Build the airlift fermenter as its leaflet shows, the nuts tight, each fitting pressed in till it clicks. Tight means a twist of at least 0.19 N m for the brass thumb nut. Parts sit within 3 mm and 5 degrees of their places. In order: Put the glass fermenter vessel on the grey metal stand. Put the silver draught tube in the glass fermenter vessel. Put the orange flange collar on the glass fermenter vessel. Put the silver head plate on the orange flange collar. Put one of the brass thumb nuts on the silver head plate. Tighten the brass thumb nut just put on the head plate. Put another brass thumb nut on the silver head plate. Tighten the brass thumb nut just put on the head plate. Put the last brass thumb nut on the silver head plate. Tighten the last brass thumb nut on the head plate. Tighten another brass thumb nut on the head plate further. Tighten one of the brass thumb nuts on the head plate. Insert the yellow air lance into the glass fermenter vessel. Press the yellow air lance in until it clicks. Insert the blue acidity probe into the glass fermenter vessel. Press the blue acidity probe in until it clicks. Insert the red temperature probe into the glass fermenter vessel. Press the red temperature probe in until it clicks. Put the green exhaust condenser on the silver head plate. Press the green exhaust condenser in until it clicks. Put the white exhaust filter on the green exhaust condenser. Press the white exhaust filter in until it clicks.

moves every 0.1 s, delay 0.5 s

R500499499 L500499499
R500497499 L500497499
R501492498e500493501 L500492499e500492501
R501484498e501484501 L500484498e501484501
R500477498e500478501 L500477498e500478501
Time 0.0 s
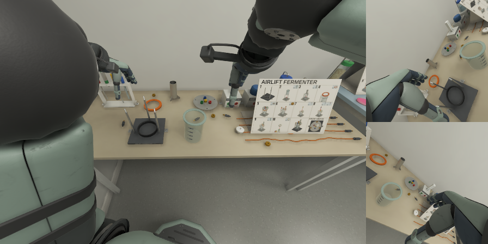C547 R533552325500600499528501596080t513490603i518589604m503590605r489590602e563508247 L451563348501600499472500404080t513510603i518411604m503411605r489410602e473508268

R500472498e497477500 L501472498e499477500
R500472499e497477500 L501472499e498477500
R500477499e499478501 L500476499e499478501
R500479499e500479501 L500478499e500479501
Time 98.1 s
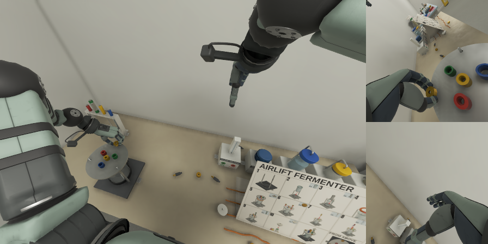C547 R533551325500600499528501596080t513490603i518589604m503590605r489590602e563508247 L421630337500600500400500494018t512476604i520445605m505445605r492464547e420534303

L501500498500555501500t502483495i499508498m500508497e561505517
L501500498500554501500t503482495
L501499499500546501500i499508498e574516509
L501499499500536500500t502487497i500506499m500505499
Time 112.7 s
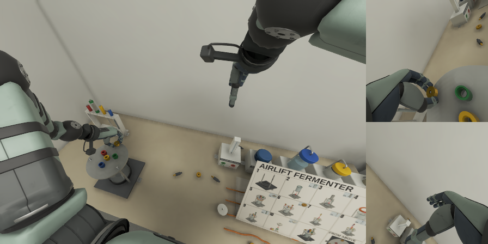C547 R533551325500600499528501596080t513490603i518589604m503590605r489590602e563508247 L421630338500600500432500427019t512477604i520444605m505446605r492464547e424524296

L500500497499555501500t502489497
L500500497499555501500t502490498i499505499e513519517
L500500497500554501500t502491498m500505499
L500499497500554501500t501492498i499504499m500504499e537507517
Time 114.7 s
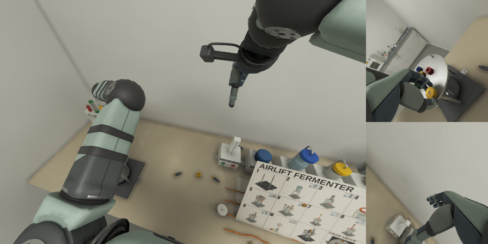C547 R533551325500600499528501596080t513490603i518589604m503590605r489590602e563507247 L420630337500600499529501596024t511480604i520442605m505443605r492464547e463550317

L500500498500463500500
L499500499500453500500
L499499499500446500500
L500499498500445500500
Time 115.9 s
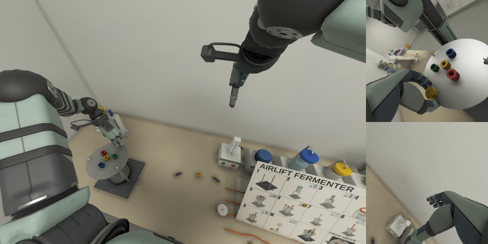C547 R533551325500600499528501596080t513490603i518589604m503590605r489590602e563507247 L421630337500600500412500547033t512483604i520438605m505437605r492466555e419539306

L501498499500445500500e515480489
L500499500500445501500e527481500
L500499500500445501500e539484509
L500499500501446501500
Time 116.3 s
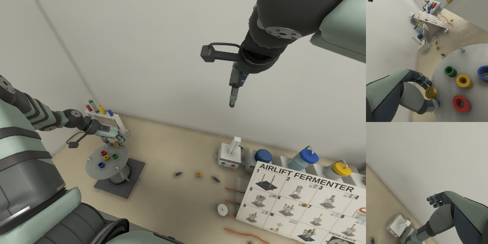C547 R533551325500600499528501596080t513490603i518589604m503590605r489590602e563507247 L421631337501600500408500460033t512483604i520438605m505437605r492466555e412528292

L500498500501449500500
L500498500501455500500
L500498500501458500500
L501499500501459500500
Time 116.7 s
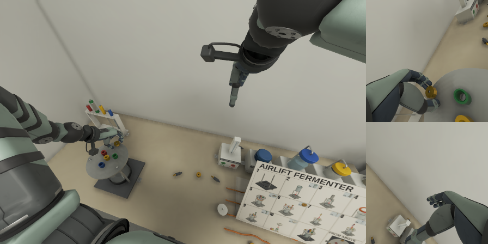C547 R533552325500600499528501596080t513490603i518589604m503590605r489590602e563508247 L421631337501600499464499407033t512483604i520438605m505437605r492466555e421520290

L502499500501459500500
L501499499501460500500e545510504
L500498499501462500500
L499498499501469500500
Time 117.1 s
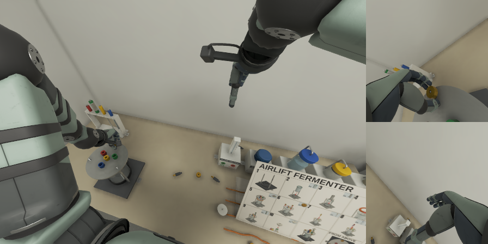C547 R533552325500600499528501596080t513490603i518589604m503590605r489590602e563508247 L420630337500600499530499405033t512483604i520438605m505437605r492466555e444517295

L499499499500483500500
hold
hold
Lt500499500m500501500
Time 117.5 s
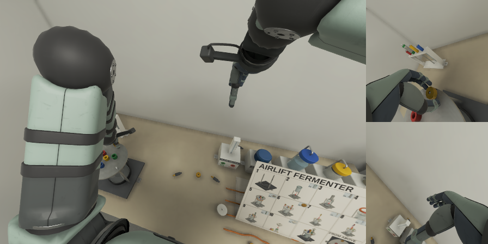C547 R533552325500600499528501596080t513490603i518589604m503590605r489590602e562507247 L420630337500600500576500435033t512483604i520438605m505437605r492466555e464521297

L500500498t500495500i500504500m500504500
Lm500505500
Lt500495500i500504500m500505500
Lt500498500i500501500m500501500
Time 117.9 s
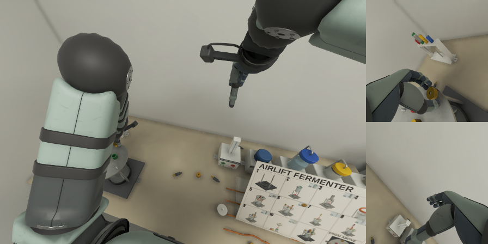C547 R533551325500600499528501596080t513490603i518589604m503590605r489590602e563507247 L420630337500600500585500448033t512483604i520438605m505438605r492466555e468522297

Lt501493498i500502499m500502499r500500499
Lt501486496i499505499m500505498r500500497
Lt502482494i499508498m500507497
hold
Lt502482495i499508498m500507498r500500498
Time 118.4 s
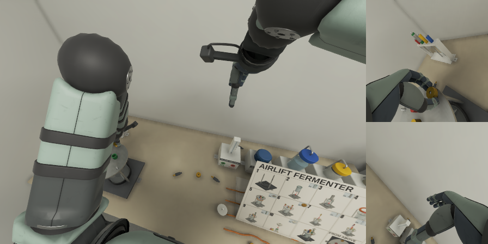C547 R533552325500600499528501596080t513490603i518589604m503590605r489590602e563508247 L420630337500600500585500447024t512479605i520442605m505443605r492466555e467522297

Lr500500498
L499499499501511500500r500500498
L499499499500524500500i499507498r500500498
L499500499500534500500t501485495i499506498m500506498r500500498
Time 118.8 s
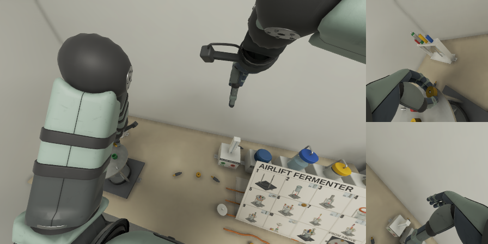C547 R533552325500600499528501596080t513490603i518589604m503590605r489590602e562508247 L420631337500600500585500447019t513476604i520445605m505445604r492466553e467522297

L499500499500539500500t499488496i499505499m500505498r500499498e459492498
L500500499500542500500t499490497i500504499m500503499e461497501
L500500499500543500500t499489497m500504499e462503504
L500500499500543500500t499487496i499506498m500505498r500499499e452504502
L500500499500546500500
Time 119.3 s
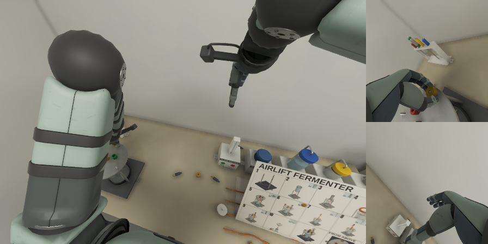C547 R533552325500600499528501596080t513490603i518589604m503590605r489590602e562508247 L420630337500600500572500430018t514476604i520445605m505445604r492466550e459520297

L500500499500551499500t499486496i499507499m500507498
L500500499500555499500t500483495i499508498r499499499
L501500499501556500500t500482494i499509498m500508497
L501500499500556500500t499484495i499508498m500507498
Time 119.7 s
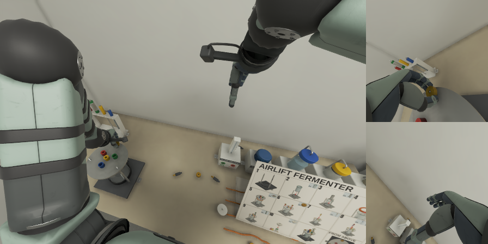C547 R533551325500600499528501596080t513490603i518589604m503590605r489590602e563508247 L421631337500600499528499404018t514476604i520445605m505445605r492465548e448519297

L501500499500556500500t499488496i499506498m500506498
L501500498500557500500t499490498i500505499m500504499
L501500498500556501500t499493498i500503499m500503499
L501500498499556501500
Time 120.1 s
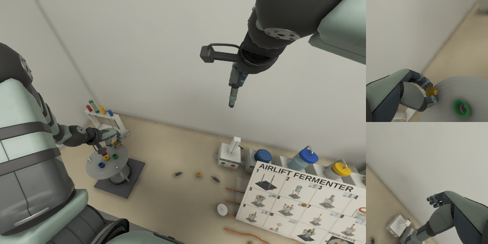C547 R533552325500600499528501596080t513490603i518589604m503590605r489590602e563508247 L421631337501600499459500409018t514476604i520445605m505445605r492464547e426522295

L501500497499555501500t499495499i499502500m500502500r500500501
L501500497499556500500i499501500r500501502
L501500498500555500500t499493498i500502499m500504498e514521518
L501500499500555500500t499494499m500503499e522514516
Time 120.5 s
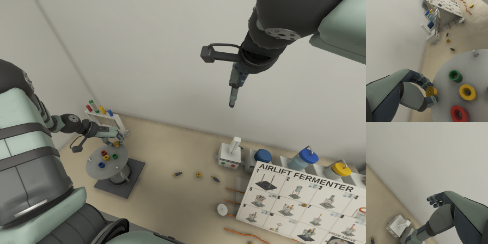C547 R533552325500600499528501596080t513490603i518589604m503590605r489590602e563508247 L421631337501600500406501466018t513476604i520445605m505445605r491464546e419531300

L501500499500555501500t500495499i500501500m500502499
L502499498500555501500t500493498i500501500m500504499e555506518
L502499498500555501500t500489497i499503499m500506498
L502499498499550500500t500490497m500505498r500499499e573512510
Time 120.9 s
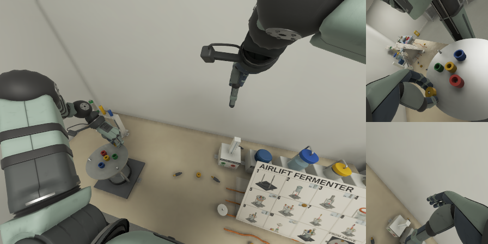C547 R533552325500600499528501596080t513490603i518589604m503590605r489590602e563508247 L421631336500600500410500544019t512477604i520445605m505444605r491464547e421541308

L502499498499541500500t500492498i500502500m500503499
L501499498500527500500t499496499i500501500m500502499
L501499497501512500500t499500500i500501500m500499500r500501501
Lt499501500i500499500
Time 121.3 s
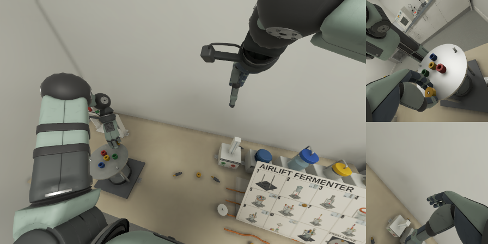C547 R533551325500600499528501596080t513490603i518589604m503590605r489590602e563507247 L420631337499600500468500595019t512477604i520446605m505444605r491465548e436544315

Lm500499500
Lt498500500i500498500m500498500
L501499499500500500500t498501500i500498500m500498500
Lt498505500i500495500m500495500
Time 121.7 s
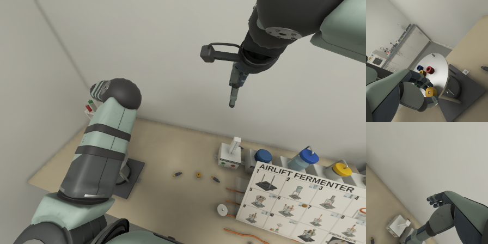C547 R533551325500600499528501596080t513490603i518589604m503590605r489590602e563507246 L420631337499600499528501596019t514477604i520446605m505445605r491464548e464551317

Li500495500m500495500r500501503
Li500496500r500501505
Lt500501500
Li500498500r501500504
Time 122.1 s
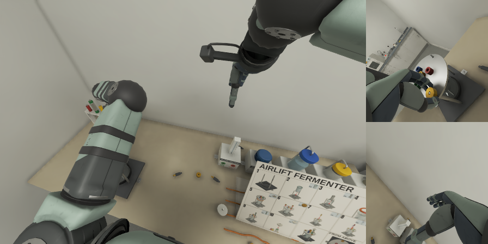C547 R533551325500600499528501596080t513490603i518589604m503590605r489590602e563507247 L420631336500600500529500596022t514479605i520445605m505443605r491465549e464551317

hold
L500500498500491500500
L500500498500478500500
L499500498501464500500
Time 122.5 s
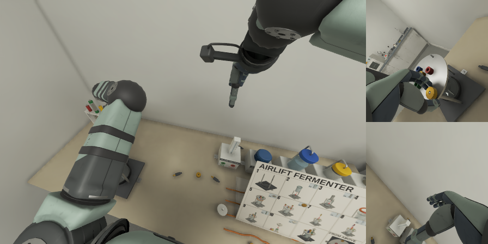C547 R533551325500600499528501596080t513490603i518589604m503590605r489590602e563507247 L420631337500600500529501596032t512484605i520439605m505438605r491466551e464551317

L499500498501454500500
L500499498501447500500
L501498498500445500500
L502498497500445500500
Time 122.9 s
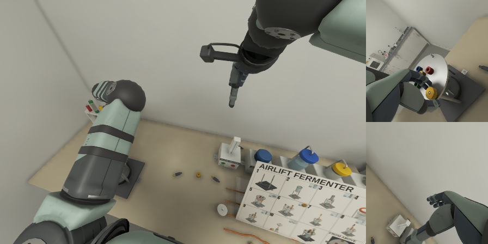C547 R533552325500600499528501596080t513490603i518589604m503590605r489590602e562507247 L420631337500600499525501597033t512484605i520438605m505438605r492466555e461550317

L503499498500445500500e458486473
L502499498500445500500
L501499498501445500500
L500499499501445500500
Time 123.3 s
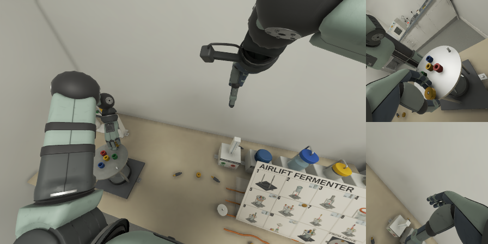C547 R533551325500600499528501596080t513490603i518589604m503590605r489590602e563507246 L420631337499600500464500593033t512484605i520438605m505438605r492466555e434543314

L501499499500445500500
L501499499500445500500
L501499499501446500500
L500499499501446500500e514481489
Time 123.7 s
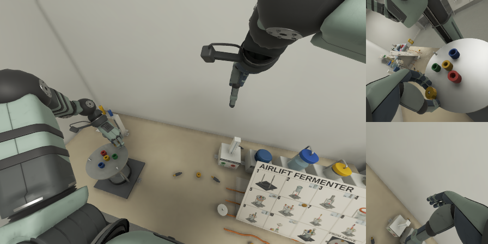C547 R533552325500600499528501596080t513490603i518589604m503590605r489590602e563508247 L421631337500600499408500539033t512484605i520438605m505438605r492466555e416537303

L500499500500445500500
L500499501500445501500e538484508
L500498501501445501500
L500499500501449501500
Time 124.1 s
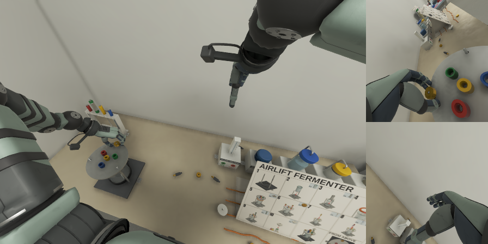C547 R533552325500600499528501596080t513490603i518589604m503590605r489590602e563508247 L421631337500600499408500462033t512484605i520438605m505438605r492466555e411528292

L501498499501454500500
L501498499501457500500e568500517
L500499500501459500500
L501499500501459500500e565511510
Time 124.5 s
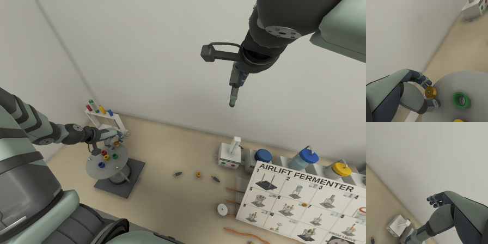C547 R533551325500600499528501596080t513490603i518589604m503590605r489590602e563508247 L421631337501600499462499407033t512484605i520438605m505438605r492466555e420520289

L501499500501459499500e545510504
L500499499501462500500e529508502
L499499499501469500500
L499499499501482500500
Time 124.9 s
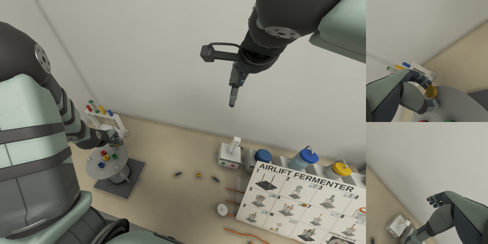C547 R533551325500600499528501596080t513490603i518589604m503590605r489590602e563508247 L420631337500600499529499404033t512484605i520438605m505438605r492466555e443517295

hold
L500499499500499500500
hold
hold
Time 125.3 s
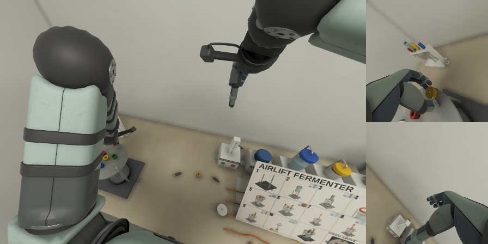C547 R533551325500600499528501596080t513490603i518589604m503590605r489590602e562507247 L420631337500600500576500435033t512484605i520438605m505438605r492466555e462521297

Lt500497500i500501500m500502500
Lt500494500i500504500m500504500
Lm500504500
L501499498t500496500i500504501m500504501
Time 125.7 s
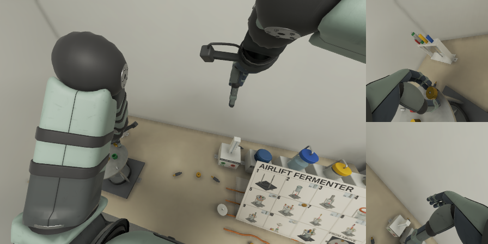C547 R533551325500600499528501596080t513490603i518589604m503590605r489590602e563507247 L420631337500600500585500448033t512484605i520438605m505438605r492466555e466522297

Lt500500499i500504501m500503501
Lt500496499i499500500m500501500
L500499499t501488497i499505498m500505498r500500498
Lt502481495i499507498m500508497
L500499499500504500500t502480494i499508498m500508497r500500497
L499499500500516500500i499508498
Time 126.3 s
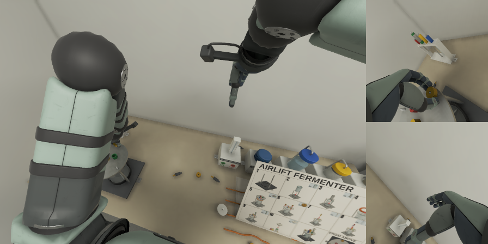C547 R533551325500600499528501596080t513490603i518589604m503590605r489590602e563507247 L420631337500600500585500448024t513479605i520442606m505442606r492466555e466522297

L499499500500529500500t501483494r500500498
L500499500500538500500t501485496i500506499m500505498r500500498e469492498
L500500499500542500500t501489497i500504499m500504499r500500498e469496501
L500500499500543500500t501491498i500503499m500502499r500500498e465501504
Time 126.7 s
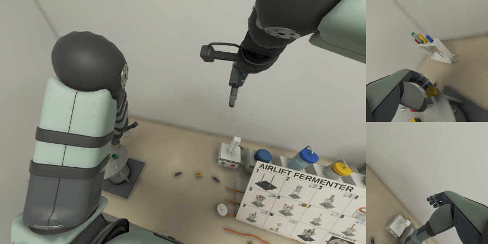C547 R533551325500600499528501596080t513490603i518589604m503590605r489590602e563507247 L420631337500600500585500448018t513476604i519444605m505445605r492466554e466522297

L500499500500543500500t500494498i500502499m500501499r500500498e452502501
L501499500500545500500t500496499i500501499r499499499
L501500499500550500500t500497499i500501500m500501500
L501500498500555500500t500492498i499503500m500502500r500499501
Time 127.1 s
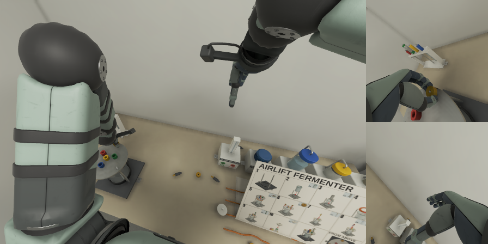C547 R533551325500600499528501596080t513490603i518589604m503590605r489590602e562508247 L420631337500600500561500421018t513475604i520444605m505445605r492466551e457519297

L501499498501557500500t501486496i499507499m500505499
L502499499500557500500t501481494i499510497m499508497r500500499
L502500498500557500500t501484495i499509497r500500498
L502500498500557500500t500486496i499507498m500506498r500499498
